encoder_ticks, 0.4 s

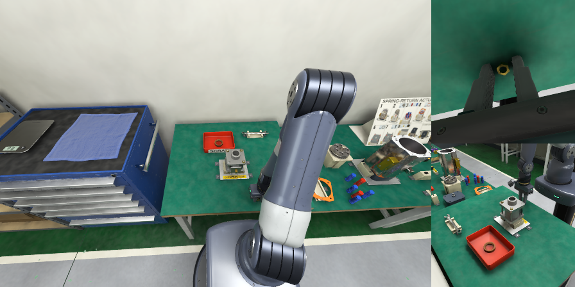R joints 17 43 131 1 6 -18, 286 -67 13, 0 0 -100, 0 -100 0, 24. Torso joints 532. Base. Head -3 50. Camera 18 149 753, 64 -3 -77, -5 -100 0
2238,2537,3533,2062,2120,1844,24,532,0,0,2048,2014,2616

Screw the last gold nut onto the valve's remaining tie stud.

2238,2537,3532,2059,2121,1846,9,532,0,0,2048,2015,2615
